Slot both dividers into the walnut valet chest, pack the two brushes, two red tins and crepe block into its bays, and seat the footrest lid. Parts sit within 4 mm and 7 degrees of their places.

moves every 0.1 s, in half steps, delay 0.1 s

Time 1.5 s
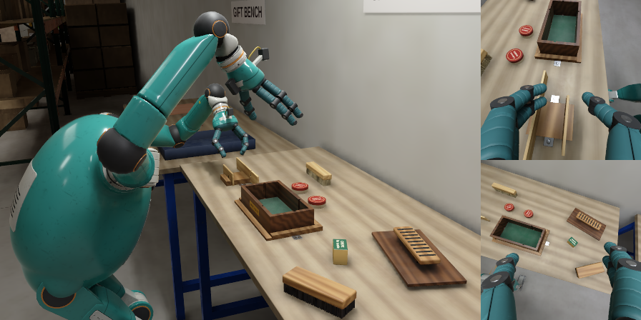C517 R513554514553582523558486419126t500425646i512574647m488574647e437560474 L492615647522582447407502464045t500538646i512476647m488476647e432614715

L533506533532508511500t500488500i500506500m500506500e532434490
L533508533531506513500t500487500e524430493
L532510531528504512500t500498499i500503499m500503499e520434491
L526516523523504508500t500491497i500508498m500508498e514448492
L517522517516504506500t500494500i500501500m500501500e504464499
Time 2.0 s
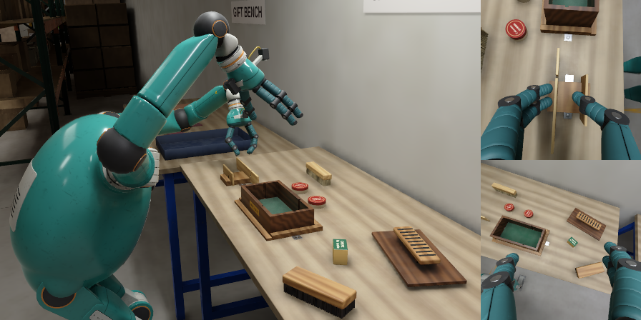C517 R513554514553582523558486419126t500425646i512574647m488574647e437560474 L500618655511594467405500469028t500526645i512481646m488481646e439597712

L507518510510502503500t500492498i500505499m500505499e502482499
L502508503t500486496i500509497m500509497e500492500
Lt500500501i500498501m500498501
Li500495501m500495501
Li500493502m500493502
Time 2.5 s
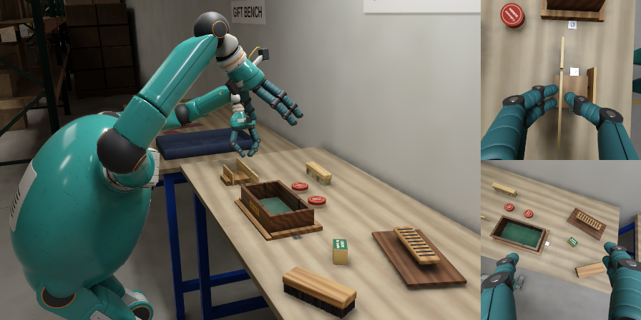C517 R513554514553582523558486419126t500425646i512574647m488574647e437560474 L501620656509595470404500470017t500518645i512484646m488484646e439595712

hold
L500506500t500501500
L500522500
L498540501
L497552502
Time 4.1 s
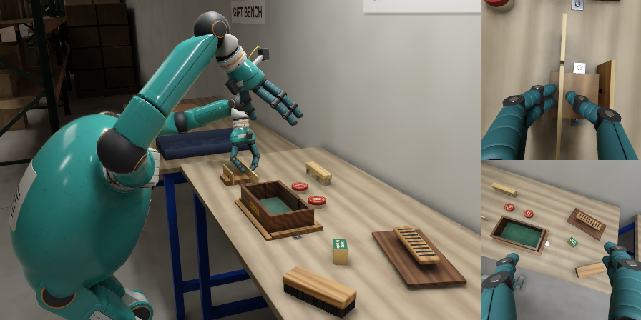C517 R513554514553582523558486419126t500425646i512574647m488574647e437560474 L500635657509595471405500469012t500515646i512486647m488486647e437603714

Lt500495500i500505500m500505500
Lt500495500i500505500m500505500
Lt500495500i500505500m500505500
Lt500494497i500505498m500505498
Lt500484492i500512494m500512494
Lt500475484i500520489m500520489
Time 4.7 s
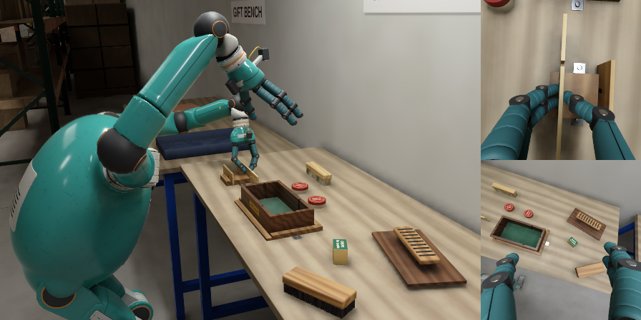C517 R513554514553582523558486419126t500425646i512574647m488574647e437560474 L500634657509595471405500469002t500510646i512491647m488491647e437603714

Lt500474483i500521488m500521488
Lt500473484i500521489m500521489
Lt500474484
L498498501
L498496501
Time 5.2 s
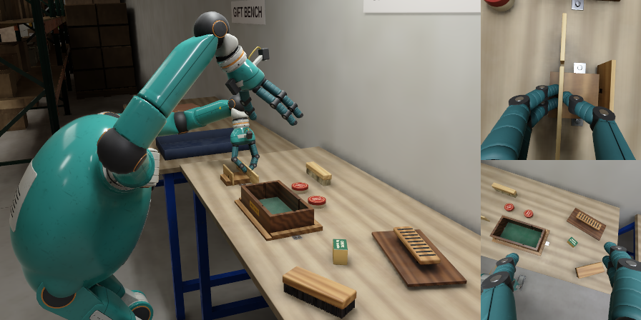C517 R513554514553582523558486419126t500425646i512574647m488574647e437560474 L500635657509595471405500469000t500508645i512492646m488492646e436603714

L500488500
L500472500
L500454500
L502428496500496500500
L506410491499490498500
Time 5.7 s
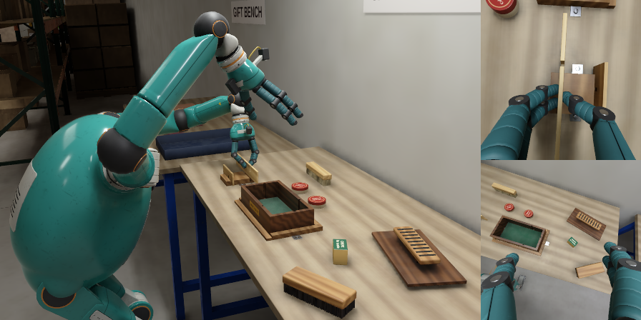C517 R513554514553582523558486419126t500425646i512574647m488574647e437560474 L500627657510595471405500469000t500508645i512492646m488492646e438597713

L513418481500480497500
L522440472502470496500
L527466466504464495500
L529488465504464495500
L526500467502466496500
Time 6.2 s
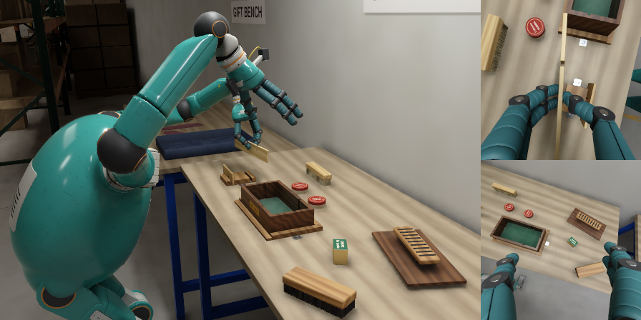C517 R513554514553582523558486419126t500425646i512574647m488574647e437560474 L506611650519595476415504447000t500508645i512492646m488492646e444588706

L524504471501468494500
L518512477501476494500
L511514485500484497500
L504510492
hold
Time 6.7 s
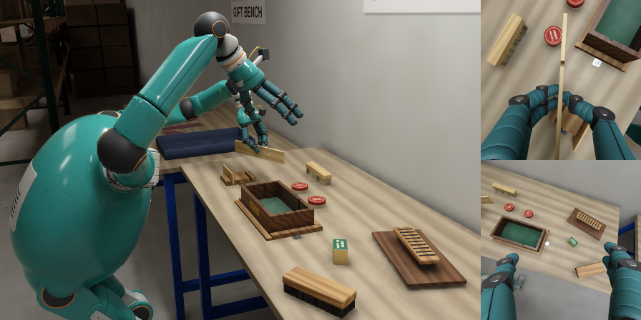C517 R513554514553582523558486419126t500425646i512574647m488574647e437560474 L511613644527595482429507430000t500508645i512492646m488492646e447588703

L500500500
hold
B500500499
B500499491
B500498477
B500497461
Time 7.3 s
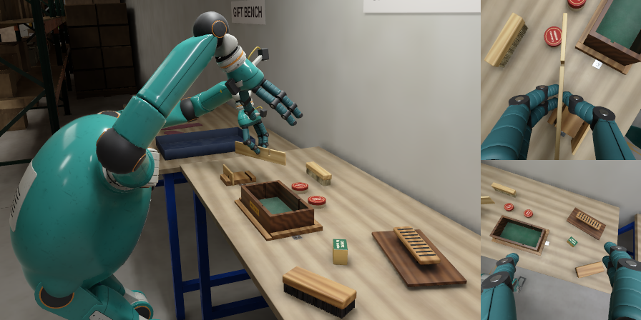C517 R512554511553582522556486418126t500425646i512574647m488574647e434560472 L512613642527595481428507431000t500508645i512492646m488492646e450588700

B500495448
L500500500500498500500 B500494438
B500494432
B500494429
B500494429
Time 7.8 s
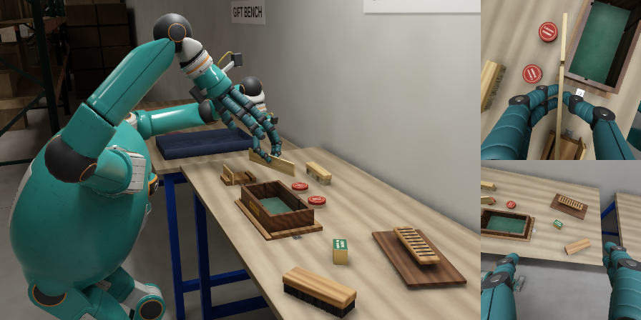C517 R492554483557582511537486408126t500425646i512574647m488574647e405560461 L521613610522595476415507447000t500508645i512492646m488492646e474588679

B500494434
B500495443
B500496455
B500497468
B500498483
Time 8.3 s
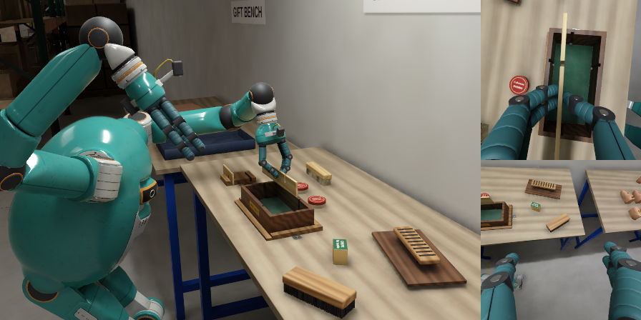C517 R467554459558582498517486402126t500425646i512574647m488574647e380560457 L522613578516595472406507467000t500508645i512492646m488492646e491588657

hold
hold
hold
Lt500475485i500522489
hold
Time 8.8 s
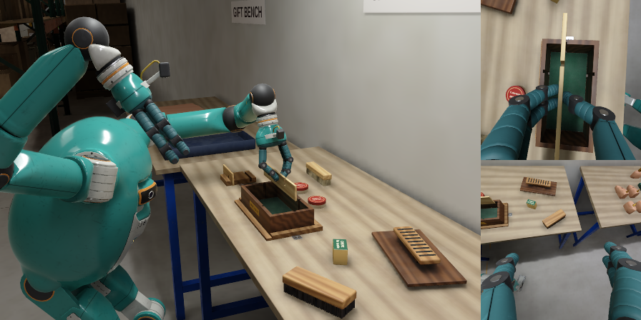C517 R465554458558582497515486402126t500425646i512574647m488574647e379560457 L522613576516595472405507468000t500508645i512492646m488492646e491588657

hold
hold
L501510504497500502500
L502522506495500503500
L503528508493500505500
L502524506493500505500
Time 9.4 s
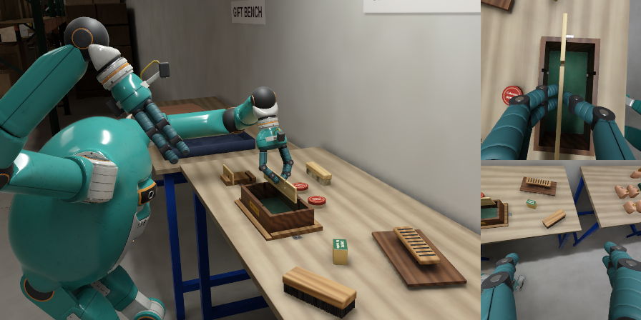C517 R465554458558582497515486402126t500425646i512574647m488574647e379560457 L522617577514594469405504468000t500508645i512492646m488492646e491591659

L501518504
L500512500497500500500
L497508500
L494504499
L494502499
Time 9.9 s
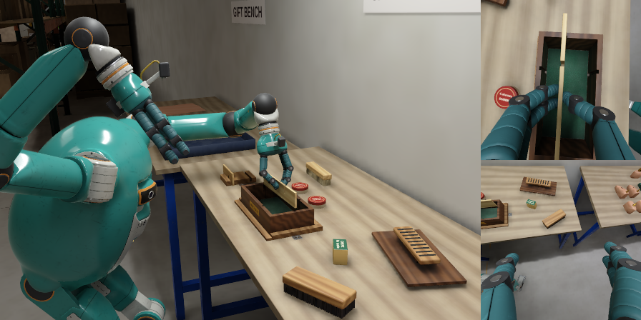C517 R465554458558582497515486402126t500425646i512574647m488574647e379560457 L522620577513593466405502468000t500508645i512492646m488492646e490594661

L493502497
L497504500503502500500
L500508500504502502500
L501508502
L501504502503500500500
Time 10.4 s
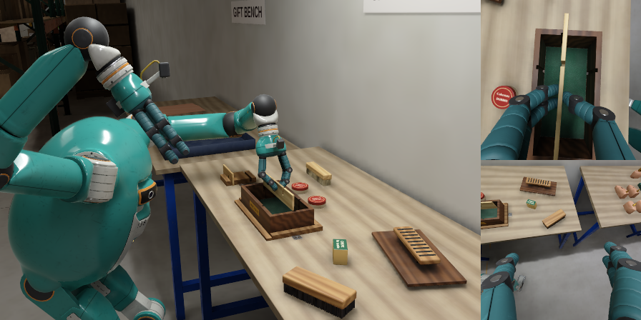C517 R465554458558582497515486402126t500425646i512574647m488574647e379560457 L521622577512594468405502469000t500508645i512492646m488492646e490594660

L501502502
L503502500500498500500
L504502502500496500500
L504502502
L500502497503500500500
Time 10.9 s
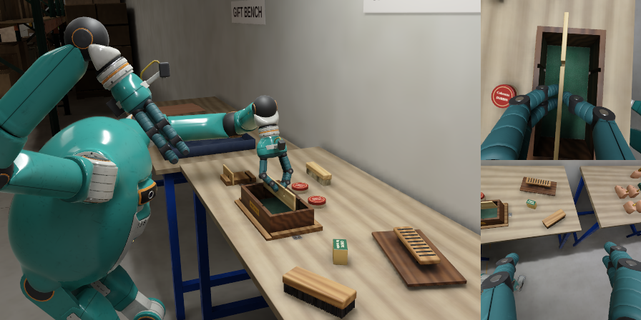C517 R465554458558582497515486402126t500425646i512574647m488574647e379560457 L522622577513594469406502467000t500508645i512492646m488492646e490594660

L498504497504502502500
L498502497
hold
hold
L500486500
L500472500
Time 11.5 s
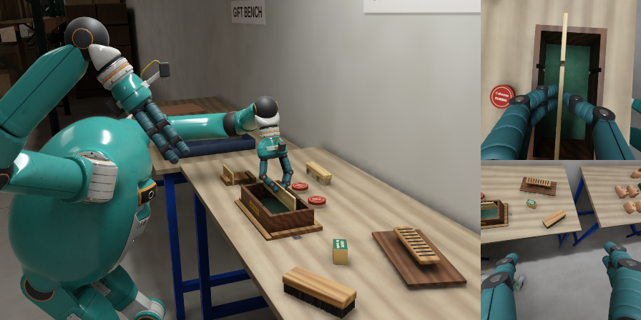C517 R465554458558582497515486402126t500425646i512574647m488574647e379560457 L522623577512595471405502468000t500508645i512492646m488492646e491593659

L500468500
L500476500
L500486500
hold
hold
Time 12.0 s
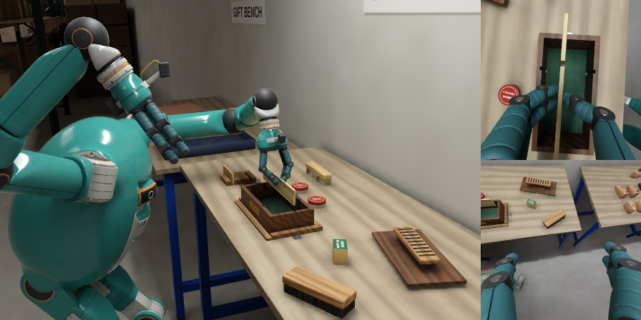C517 R465554458558582497515486402126t500425646i512574647m488574647e379560457 L522617577512595470405502468000t500508645i512492646m488492646e491590658

hold
L500504500
L501510502497500500500
L504512502494500499500
L504510502494498499500
L500508500494498499500
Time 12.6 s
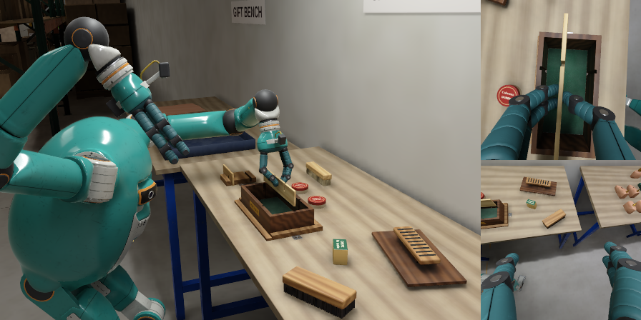C517 R465554458558582497515486402126t500425646i512574647m488574647e379560457 L522618577512594468405502468000t500508645i512492646m488492646e491592660

L500508500
L498508501
L496504498
L493502497t500476486i500523488m500522489
L493502497
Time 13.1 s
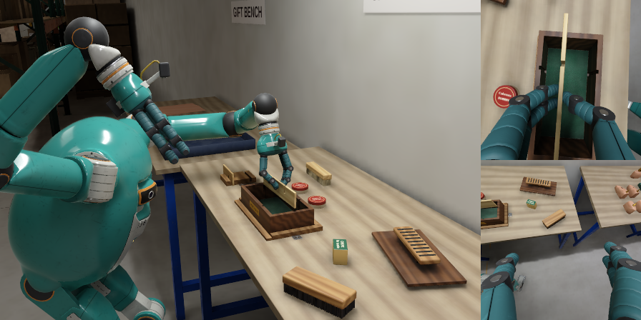C517 R465554458558582497515486402126t500425646i512574647m488574647e379560457 L522620577513593467406501467000t500508645i512492646m488492646e490594661

L496506501503502500500
L500508503
L501506502503500500500
L501506502503500500500
L503504500501500502500
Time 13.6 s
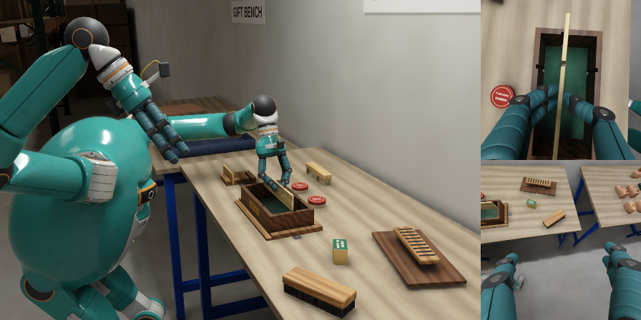C517 R465554458558582497515486402126t500425646i512574647m488574647e379560457 L521622577512594468405502468000t500508645i512492646m488492646e490594660

L504502502501498502500
hold
L503502500500498500500
L502502499503500500500
L499504496
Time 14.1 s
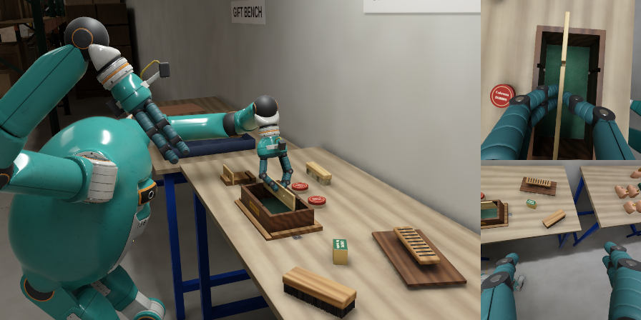C517 R465554458558582497515486402126t500425646i512574647m488574647e379560457 L522622577512594469406501467000t500508645i512492646m488492646e491594660

L498502497503502500500
hold
hold
L499486498
L499474498
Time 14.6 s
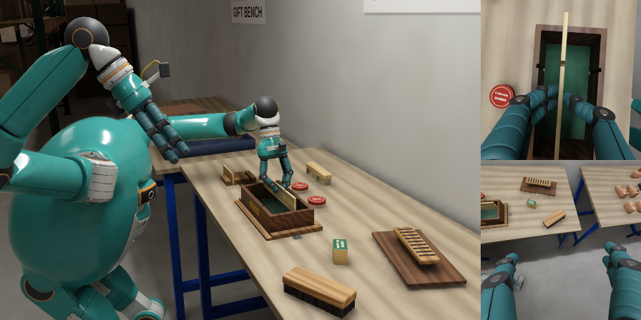C517 R465554458558582497515486402126t500425646i512574647m488574647e379560457 L522623577511595471405501468000t500508645i512492646m488492646e491593659

L498472501
L498476501
L500486500
hold
hold
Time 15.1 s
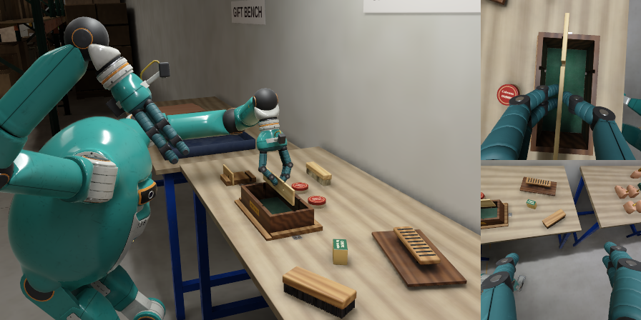C517 R465554458558582497515486402126t500425646i512574647m488574647e379560457 L521617577511595471405501468000t500508645i512492646m488492646e491591658

hold
L504502502497498500500
L507506503494498499500
L507508503493498497500
L504508502493498497500m500523488
L502508503494498499500
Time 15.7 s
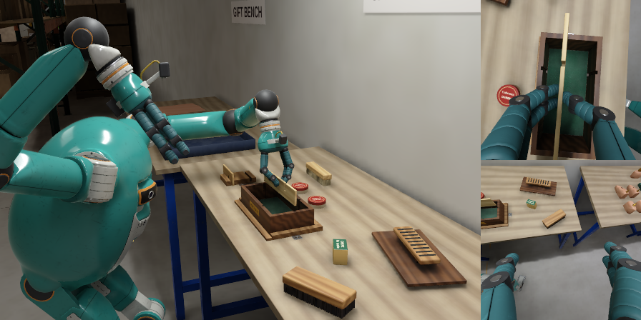C517 R465554458558582497515486402126t500425646i512574647m488574647e379560457 L523618577513594467406501466000t500508645i512492646m488492646e491593660

L501510502
L497506500
L496504498499500498500
L493504497
L494504499500500500500
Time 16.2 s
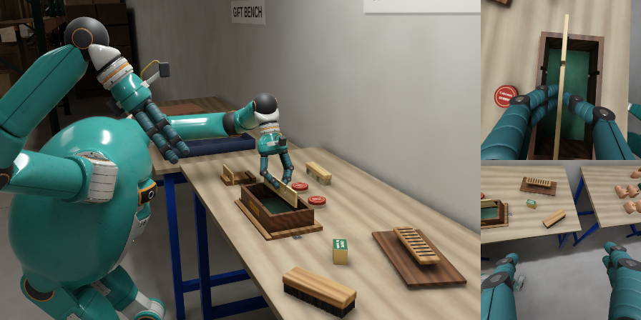C517 R465554458558582497515486402126t500425646i512574647m488574647e379560457 L522620577514593465406501466000t500509645i512492646m488492646e490594662

L497504500503502500500
L498506501504502502500
L500506503
L501506502503500500500
L504504502
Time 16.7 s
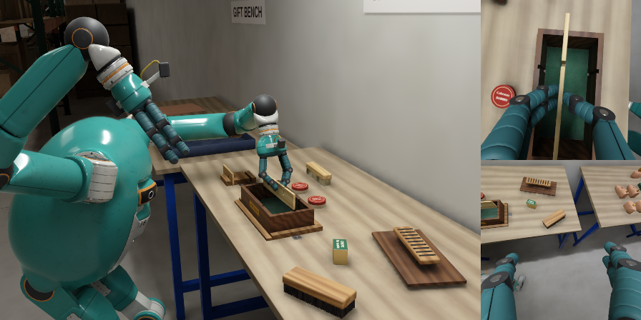C517 R465554458558582497515486402126t500425646i512574647m488574647e379560457 L522622577513594467406501467000t500509645i512492646m488492646e490594661

L504502502501498502500
L504502502500496500500
hold
L500502497503500500500
L499504496504502502500
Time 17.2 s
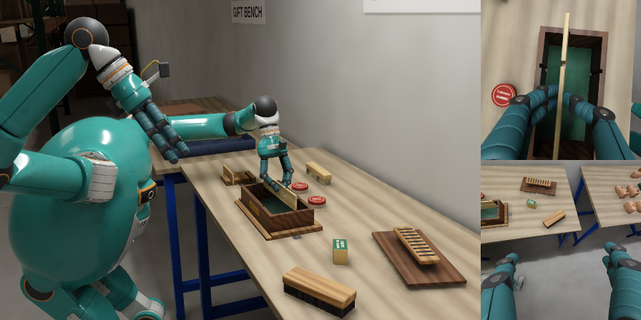C517 R465554458558582497515486402126t500425646i512574647m488574647e379560457 L522622577513594468406501465000t500509645i512492646m488492646e490594660

hold
hold
hold
L497508500503500493500
L496520498505500489500
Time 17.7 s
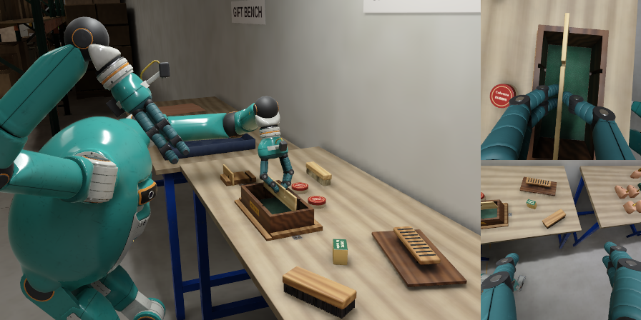C517 R465554458558582497515486402126t500425646i512574647m488574647e379560457 L522623577513594470406502466000t500509645i512492646m488492646e491594660

L496534498504500492500
L499542498
L500540500
L500534500
L500520500
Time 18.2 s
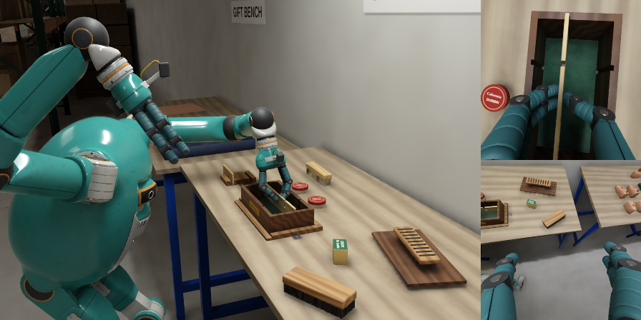C517 R465554458558582497515486402126t500425646i512574647m488574647e379560457 L522633577517594472406507466000t500509645i512492646m488492646e490599661

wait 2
Lt500482491i500517491m500518491
Lt500494497i500506497m500506497
Lt500501500i500499500m500499500
Lt500502500i500498500m500498500
Lt500503500i500497500m500497500
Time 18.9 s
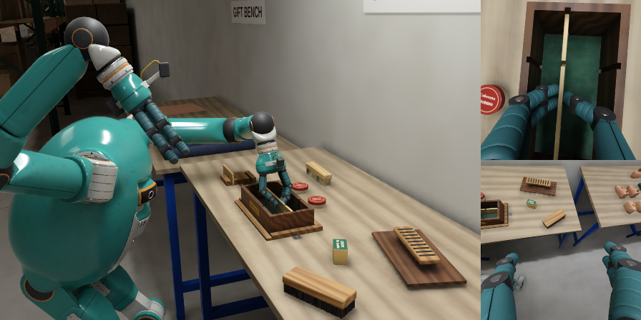C517 R465554458558582497515486402126t500425646i512574647m488574647e379560457 L522634577517594472406507466005t500511645i512490647m488490647e490599661

Lt500503500i500496500m500496500
hold
Lt500502500
hold
Lt500501500
Lt500501500
hold
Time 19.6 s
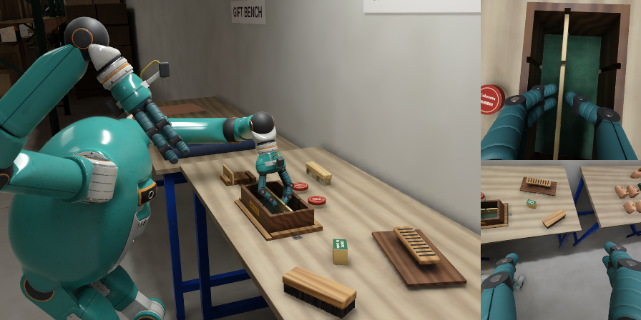C517 R465554458558582497515486402126t500425646i512574647m488574647e379560457 L522634577517594472406507466012t500515645i512486647m488486647e490599661

hold
L498478501t500506500i500494500m500494500
L497454502
L492434513500504500500
L486430529501508502500m500498500
L476442553501514502500
L466464573502518503500
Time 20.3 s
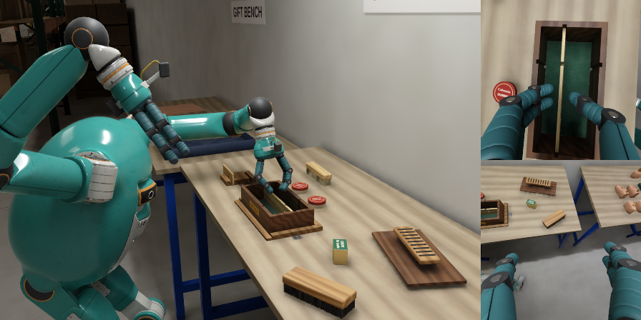C517 R465554458558582497515486402126t500425646i512574647m488574647e379560457 L519620581515595471405507470024t500521645i512480647m488480647e489592665

L460486582502522506500
L459496585502522506500
L459502585501522504500
L459502585501522504500
L462504578503522505500
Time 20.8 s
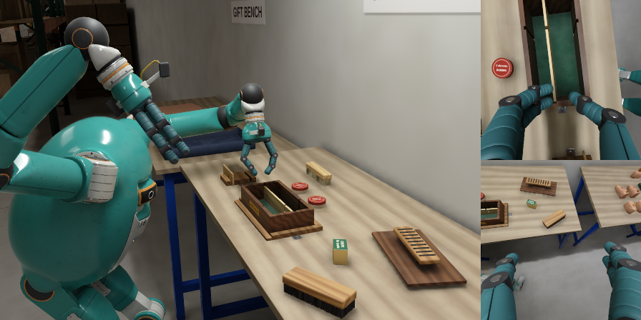C517 R465554458558582497515486402126t500425646i512574647m488574647e379560457 L508617603507595470401504490024t500521645i512480647m488480647e480593686

L467502567503520505500
L472502554501516504500
L480502541501510504500
L489502522501506502500
L497500507
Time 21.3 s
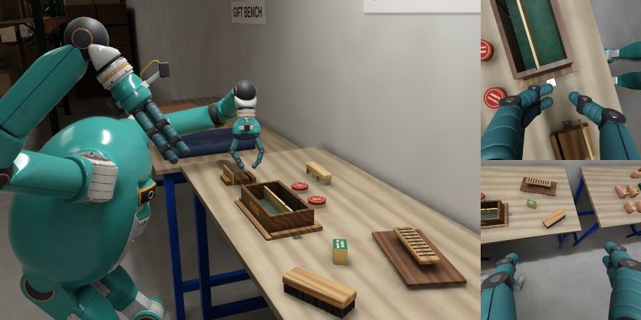C517 R465554458558582497515486402126t500425646i512574647m488574647e379560457 L500617618499595470400500504024t500521645i512480647m488480647e472593697

hold
hold
B500500501
B500500509
B500500525
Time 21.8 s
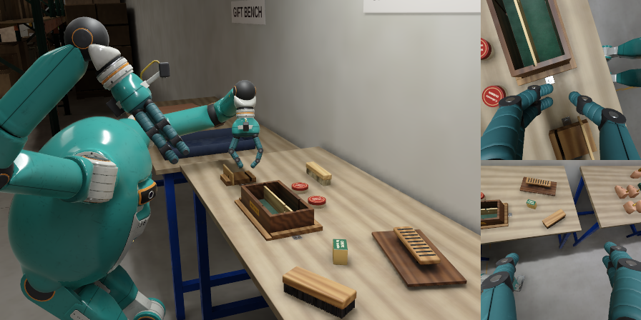C517 R466554459558582498516486402126t500425646i512574647m488574647e380560457 L500617619499596471400500504024t500521645i512480647m488480647e471593698

B500500542
B500501555
B499501563
B499501566
B500500563
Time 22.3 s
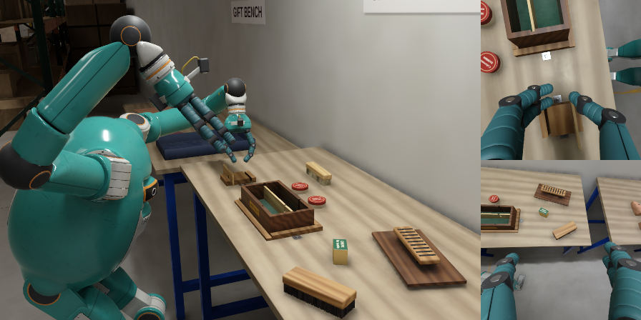C517 R487554475557582508533486407126t500425646i512574647m488574647e406560459 L492617640505596471401500486024t500521645i512480647m488480647e447593713

B500500554
B500500541
B500500524
hold
hold
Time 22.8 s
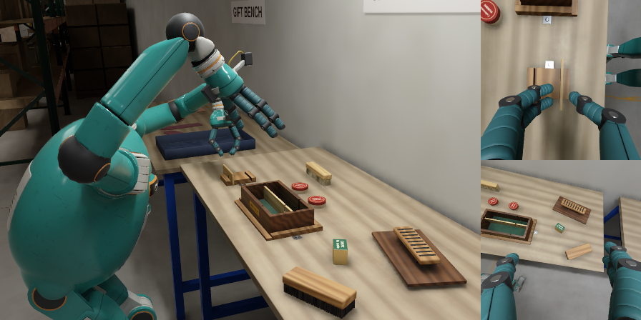C517 R503554493555582517547486413126t500425646i512574647m488574647e423560463 L482617656509596472404501471024t500521645i512480647m488480647e430593720

hold
hold
hold
L500524503500498500500
L496548505
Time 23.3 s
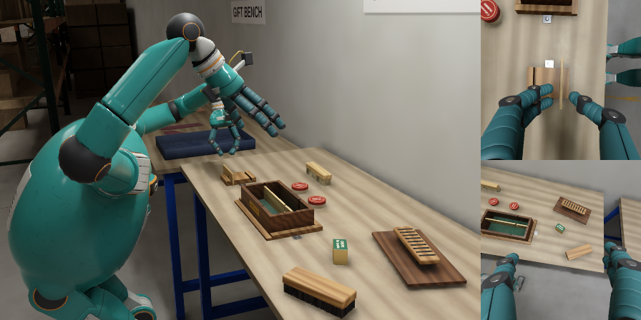C517 R503554492555582517547486413126t500425646i512574647m488574647e423560463 L483619655509596472404500471024t500521645i512480647m488480647e430594720

L497562507500498500500
L499562506
L498552501
L500538500
L500520500
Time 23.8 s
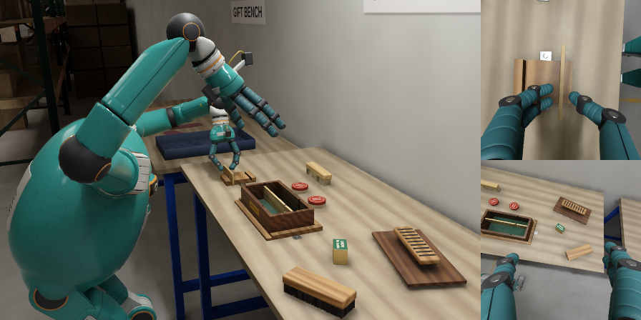C517 R503554492555582517547486413126t500425646i512574647m488574647e423560463 L482634656509596472405500470024t500521645i512480647m488480647e426600722

L500506500
hold
L500500500
Lt500496500i500505500m500505500
Lt500495500i500506500m500506500
Li500506500m500506500
Lt500495500i500506499m500506499
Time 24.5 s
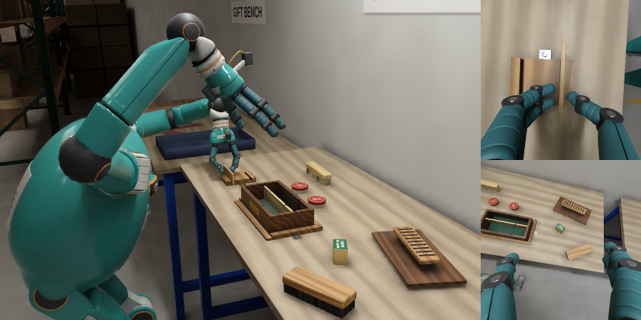C517 R503554492555582517547486413126t500425646i512574647m488574647e423560463 L482634656509596472405501470015t500517645i512485647m488485647e426601722

Lt500495500i500506499m500506499
Lt500495500i500506500m500506500
Lt500495500
Lt500495500i500505500m500505500
Lt500495498i500504498m500504498
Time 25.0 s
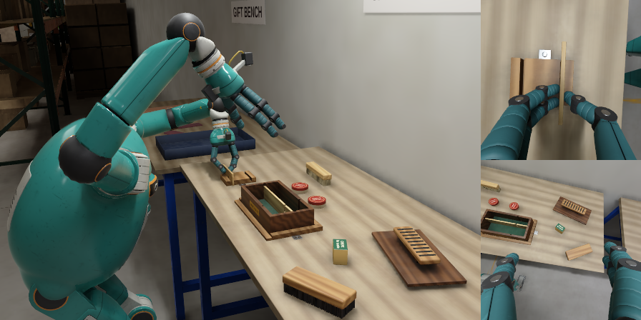C517 R503554492555582517547486413126t500425646i512574647m488574647e423560463 L482634656509596472405501470003t500511646i512491647m488491647e426601722

Lt500485492i500512494m500512494
Lt500476486i500519490m500519490
Lt500474484i500521489m500521489
Li500521489m500521489
hold
hold
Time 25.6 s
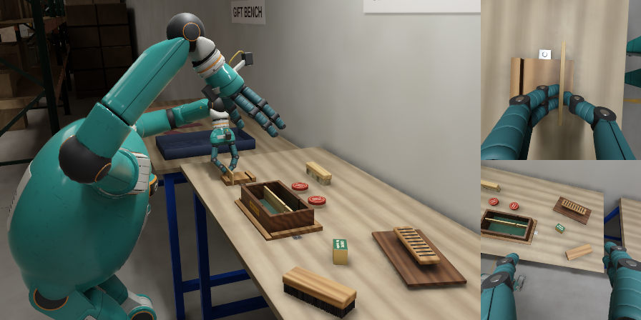C517 R503554492555582517547486413126t500425646i512574647m488574647e423560463 L482634656509596472405501470000t500509645i512492646m488493646e426601722

L500496500
L500490500
L500474500
L499458498498498501500
L501430494500494500500
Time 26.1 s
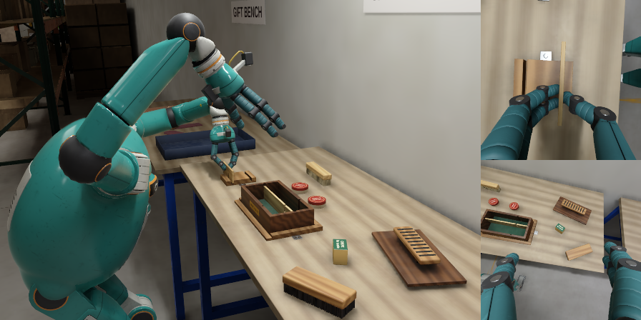C517 R503554492555582517547486413126t500425646i512574647m488574647e423560463 L482629656509596472405500469000t500509644i512492646m488493646e427598722

L502412489501488502500
L504422478501476502500
L505446469502466499500
L506468464502464499500
L506482464502462499500
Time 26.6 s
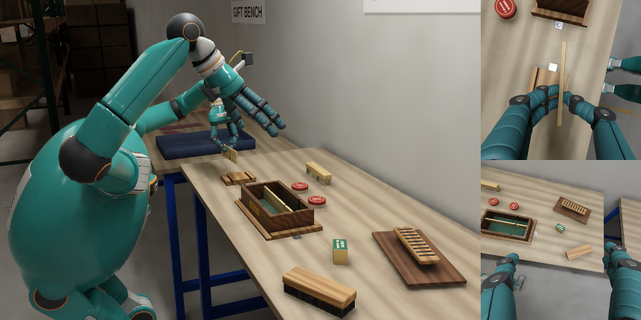C517 R503554492555582516547486413126t500425646i512574647m488574647e423560463 L483612650515596476415501448000t500509644i512492646m488493646e435589717

L506492464500462500500
L506496464500462500500
L507500465502462499500
L506500464500462497500
L506500464499462498500
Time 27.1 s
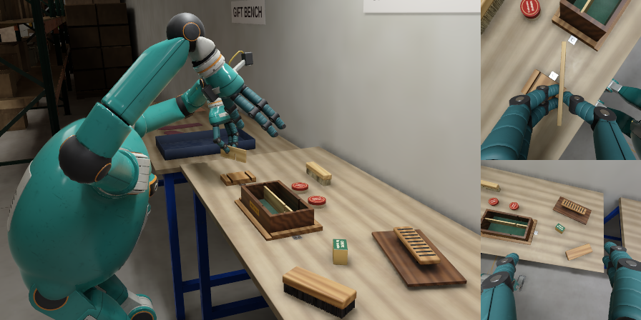C517 R503554492555582516547486413126t500425646i512574647m488574647e423560463 L485611641523596484438502421000t500509644i512492646m488493646e443586711

L507500465500462500500e528476470
L507500465502464499500e524462471
L506500464502464499500e524462468
L506500464500462500500e528472463
L509498464500462500500e528466460
